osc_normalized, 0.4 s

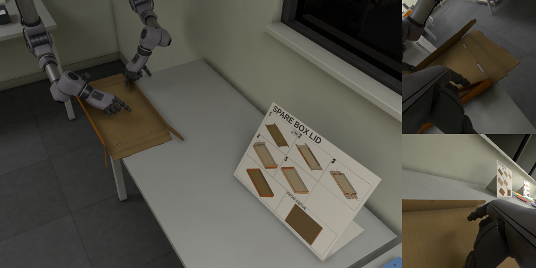R 361 -20 780, 1 38 -92, 76 59 26, 70, tips 15 -11 122, 26 105 125, 5 44 74, -11 40 66, -27 38 60. L 183 151 782, -1 15 -99, -2 99 15, 72, tips 15 12 123, 26 -105 124, 5 -43 75, -11 -40 66, -27 -37 60. Camera 1669 -353 1786, -66 37 -66, 49 87 0

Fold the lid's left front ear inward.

[0.000, 0.000, 0.000, 0.000, 0.000, 0.000, -0.15, 0.000, 0.000, 0.000, 0.000, 0.000, 0.000, 0.000, 0.000, 0.000, 0.000, 0.000, 0.000, 0.000, 0.000, 0.000, -0.078, -0.089, 0.051, 0.000, 0.000, 0.000, -0.49, 0.000, 0.000, 0.000, 0.000, 0.000, 0.000, 0.000, 0.000, 0.000, 0.000, 0.000, 0.000, 0.000, 0.000, 0.000]
